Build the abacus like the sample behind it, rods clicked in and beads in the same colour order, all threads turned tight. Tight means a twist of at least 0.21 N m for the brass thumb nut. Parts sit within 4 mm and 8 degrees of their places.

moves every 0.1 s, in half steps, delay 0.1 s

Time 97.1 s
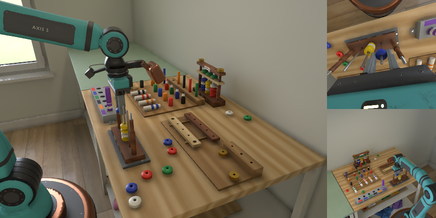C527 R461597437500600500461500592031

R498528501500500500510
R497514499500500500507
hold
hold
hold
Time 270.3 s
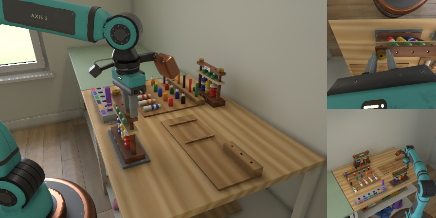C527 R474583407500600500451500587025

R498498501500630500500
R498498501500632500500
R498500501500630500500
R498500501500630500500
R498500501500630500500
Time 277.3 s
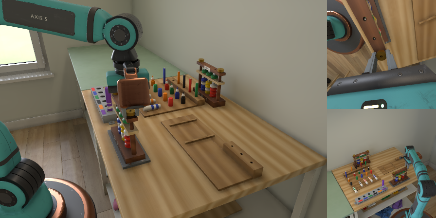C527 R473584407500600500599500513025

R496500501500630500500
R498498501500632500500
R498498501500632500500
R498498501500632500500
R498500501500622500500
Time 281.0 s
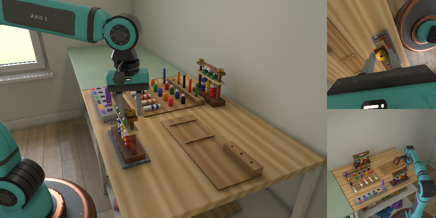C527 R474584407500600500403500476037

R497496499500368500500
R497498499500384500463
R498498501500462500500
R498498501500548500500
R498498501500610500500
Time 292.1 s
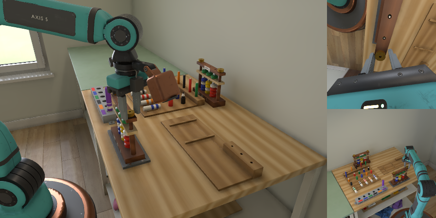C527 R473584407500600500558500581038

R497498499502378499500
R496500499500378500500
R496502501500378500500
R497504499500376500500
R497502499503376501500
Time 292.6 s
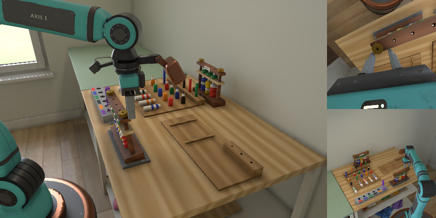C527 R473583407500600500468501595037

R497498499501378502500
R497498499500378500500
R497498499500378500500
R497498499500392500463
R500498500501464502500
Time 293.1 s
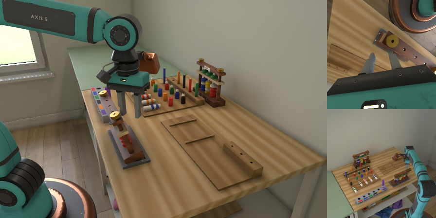C527 R473584407500600500404500527037

R500498500500544500500
R500498500500602500500
R496498499500620500500
R496498499502624499500
R497498499500622500500
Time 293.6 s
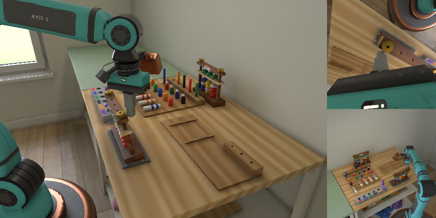C527 R474584407500600500413500550000

R498498501500622500500
R498498501500620500500
R496498501499622498500
R496498499499620498500
R498498501498620501500
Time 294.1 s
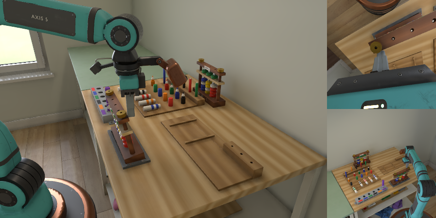C527 R474584407500600501491499600000

R498498501500616500500
R498498501500594500500
R497498499500566500500
R497498499498546501500
R498498501498540501500
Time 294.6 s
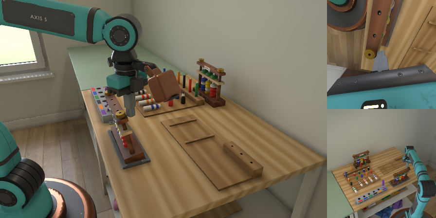C527 R473584407500600501566499575000

R498498501500540500500
R498498501500540500500
R497498499500540500500
R497498499500540500500
R496498501500540500500
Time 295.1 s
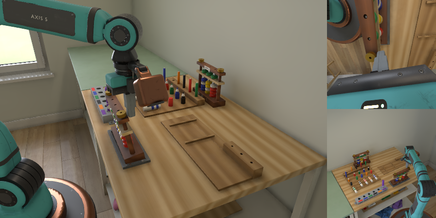C527 R474584407500600500586500551000

R498498501500540500500
R498498501500540500500
R497498499500540500500
R497498499500540500500
R496498501500540500500
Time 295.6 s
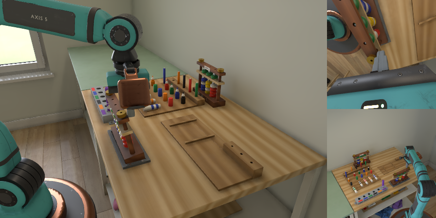C527 R474584407500600500598500521000

R498498501500540500500
R498498501500540500500
R497498499500540500500
R497498499500540500500
R498498501500540500500
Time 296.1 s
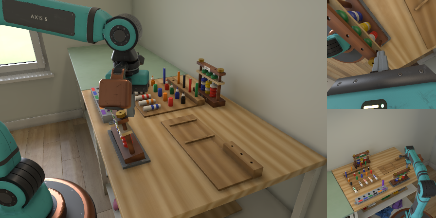C527 R474584407500600500599499489000

R498498501500540500500
R498498501501540502500
R496498499501540502500
R497500499500540500500
R497498499500540500500
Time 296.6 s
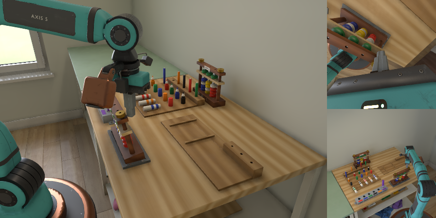C527 R474584407500600500591500459000

R498498501500540500500
R498498501500540500500
R498498501500540500500
R496498499500540500500
R496498499500540500500
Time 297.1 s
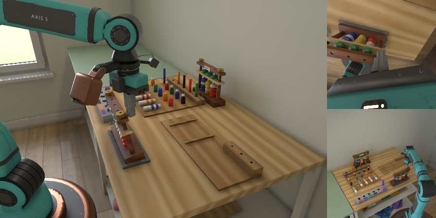C527 R474584407500600499573500432000

R498498501500540500500
R498498501502540499500
R498498501502540499500
R497498499500540500500
R497498499500540500500
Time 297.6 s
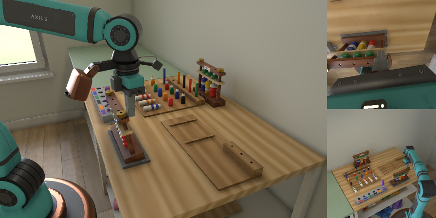C527 R473584407500600500548500412000

R498498501500540500500
R498498501500538500500
R498498501500526500500
hold
hold
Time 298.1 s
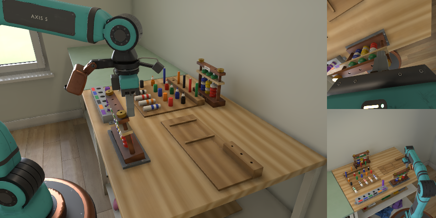C527 R474584407500600499520499402000

hold
hold
hold
R497500499
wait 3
R500500500
R504500501
R508498504
R510498505
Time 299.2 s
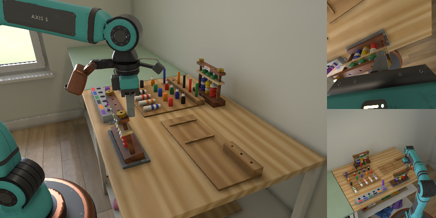C527 R474584407500600500520500402000

R510498505
R510498505
R510498505
R508498504
R508498504
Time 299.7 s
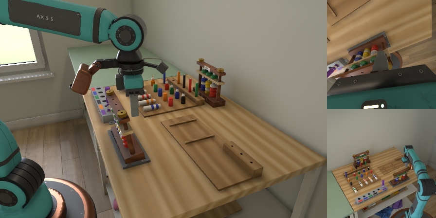C527 R477584408500600500520500402000

R508496504
R508496504
R505498502
R503498503
R503498503
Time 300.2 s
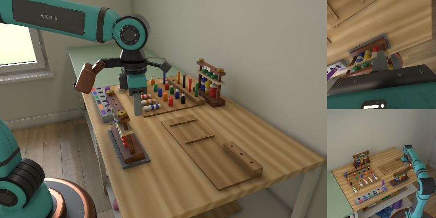C527 R479584409500600500520500402000

R503498503
R504500501
R503498501
R503498501
hold
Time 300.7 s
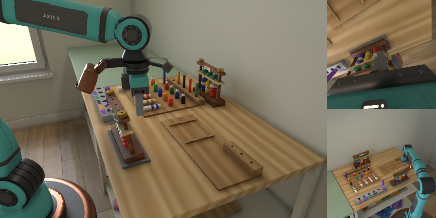C527 R480584410500600500520500402000

hold
hold
R498490501500496500540
R496482501500490500540
R492474503499478498540
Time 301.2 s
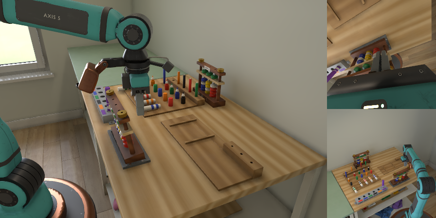C527 R480584410500600500521500402014

R487472507499462496524
R477472512498442494500
R467478520495422493500
R456484526495406491500
R452492532494394489500
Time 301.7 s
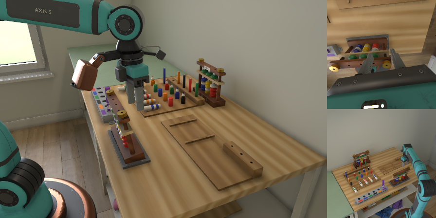C527 R476579412504600499558497419049

R449498535494388489500
R447500536494384489500
R446504534495386491500
R452504532497392491500
R459506527497408492500
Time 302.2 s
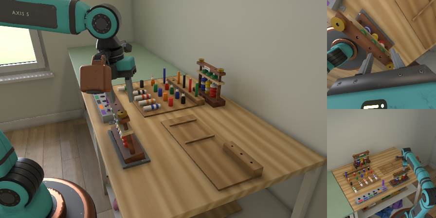C527 R465579420512599501599489493049

R467504520497426492500
R477502512498450494500
R486500507499470496500
hold
hold
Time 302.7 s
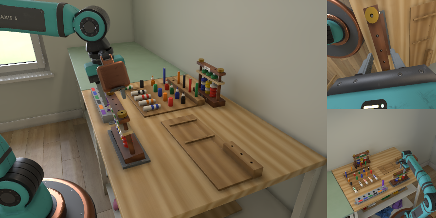C527 R459580424514599506591485539049

hold
R500508500
R503520501
R504530501
R504534501
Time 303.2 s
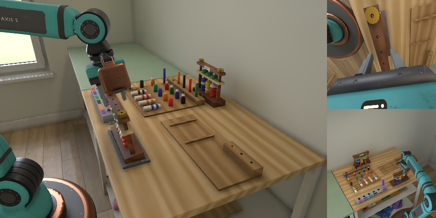C527 R459582424514599506591485539049

R504530501
R503524501
R500516500
R500508500
hold
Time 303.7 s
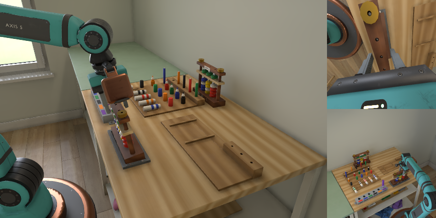C527 R460588425514599506591485539049

hold
R499498498500500500460
R499498498500500500460
R499498498500500500461
hold
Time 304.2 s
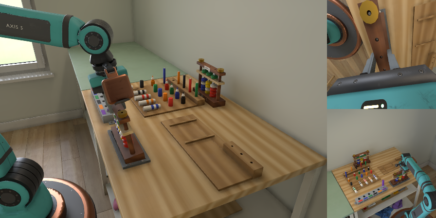C527 R460588425514599506591485539031

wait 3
R500496500
R503494501499498503500
R503490503499498504500
R505488502498500505500
R503488501498500505500
R500490500
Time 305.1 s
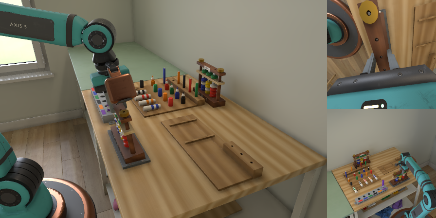C527 R461588425511599505591488540031

R498486501499500503500
hold
R497490499499500503500
R497494497
hold
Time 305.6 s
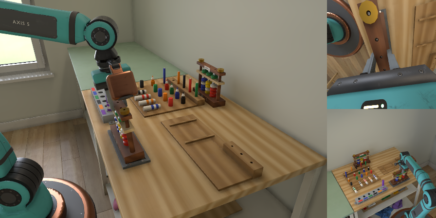C527 R461587425509600503591490540031

hold
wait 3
R500496500499500503500
hold
R503498501498500505500
R503498501498500505500
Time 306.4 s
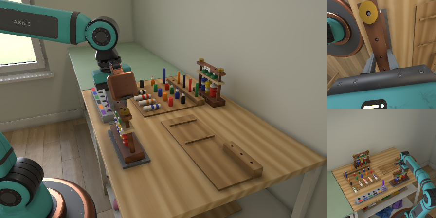C527 R462587425508600503591491540031

R505498502498500505500
R504498501498500505500
R505498502498500505500
R505500502499500504500
R505500502499500504500
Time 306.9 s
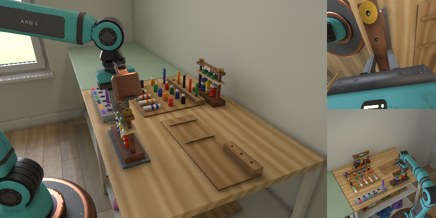C527 R463588426504600501592496540031

R505498502499500504500
R505498502498500505500
hold
R503498501
hold
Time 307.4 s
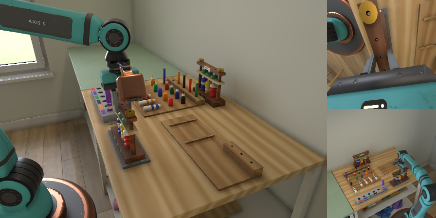C527 R465589426500600500592500540031

hold
R498498501
hold
hold
R497494499
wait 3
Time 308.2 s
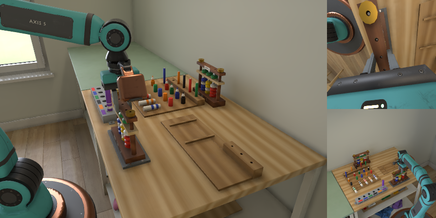C527 R465589426500600500592500540031

R500498500500500500513
hold
hold
hold
R499498496
R501492491
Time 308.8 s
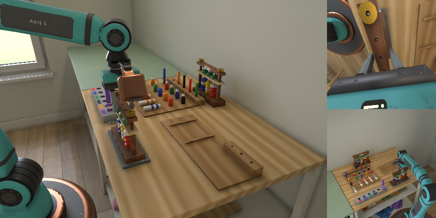C527 R465589426500600500592500540044

R506486481
R513480466
R520478448
R526480436
R529484432
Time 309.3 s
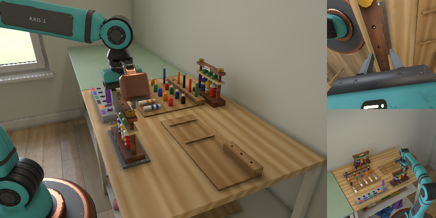C527 R468586420500600500592500540044

R526490436
R521496446
R514496461
R509498478
R502498489
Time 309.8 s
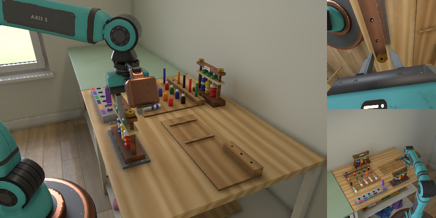C527 R473584408500600500592500540044

hold
hold
R498498501
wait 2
R497496499500498500496
R497494499500498500460
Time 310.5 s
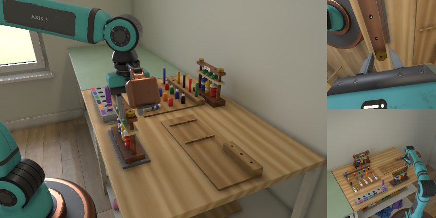C527 R474584407500600500592500540044

R497494499500498500460
R497496499500498500473
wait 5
R498494501
hold
hold
R497494499500514500500
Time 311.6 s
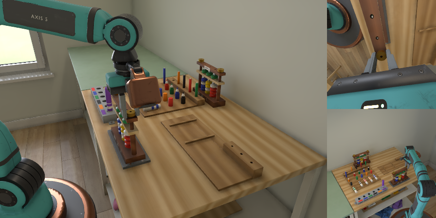C527 R474584407500600500591500541027

R497494499500528500500
R497494499500538500500
R498494501500538500500
R498496501500538500500
R498496501500538500500
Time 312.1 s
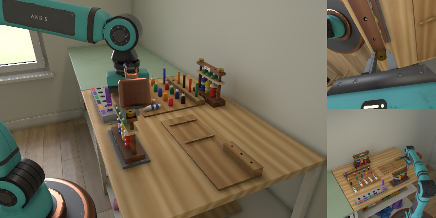C527 R473584407500600500597500522027

R497496499500540500500
R497496499500540500500
R497496499500538500500
R498494501500538500500
R498494501500538500500
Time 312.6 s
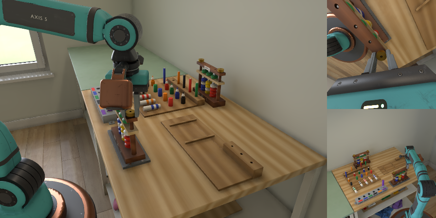C527 R473584407500600500600500492027

R498494501500538500500
R497496499500538500500
R497496499500536500500
R497496499500526500500
hold
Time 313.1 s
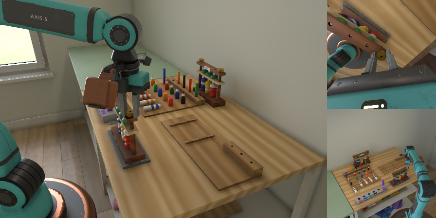C527 R473584407500600500593500463027

hold
hold
R498496501500458500512
R498496501500414500500
R498496501500384500500
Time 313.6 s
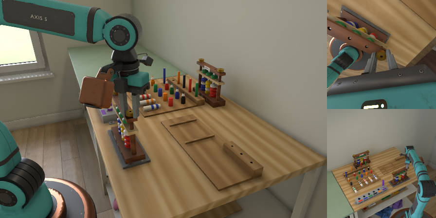C527 R473584407500600500593500463028

R497498499500378500500
R497498499500378500500
R497498499500378500500
R498498501500380500500
R498498501502380499500
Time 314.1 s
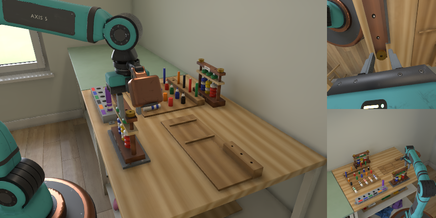C527 R473584407500600500585500553039

R498498501502380499500
R497498499502386499500
R497498499499420498500
hold
hold
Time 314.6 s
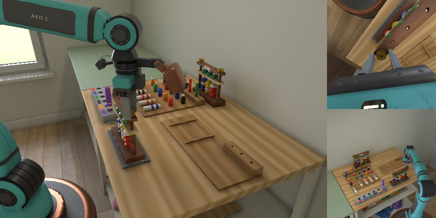C527 R473584407500600500514500599039

R498498501502500499461
hold
hold
hold
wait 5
R498500501
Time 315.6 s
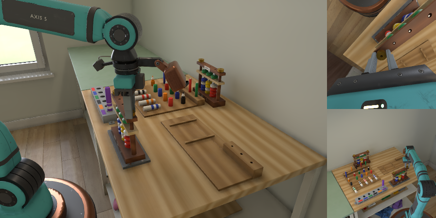C527 R473584407500600500509500600027

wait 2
R498500501500514500500
R498500501500530500500
R498500501500540500500
R498500501500542500500
R498500501500542500500
R498500501500542500500
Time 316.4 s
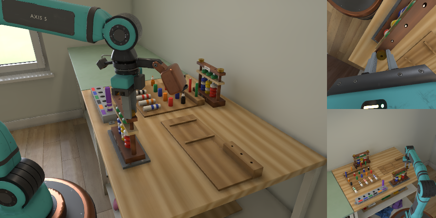C527 R473584407500600500530500595027

R498500501500542500500
R498500501500542500500
R498500501500542500500
R498500501500542500500
R498500501500542500500
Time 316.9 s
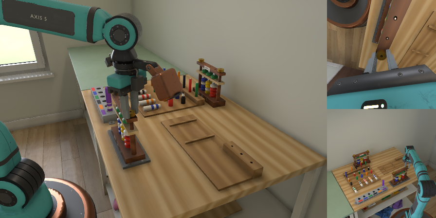C527 R473584407500600500559500581027

R498500501500542500500
R498500501500542500500
R498500501500542500500
R498500501500542500500
R498500501500542500500
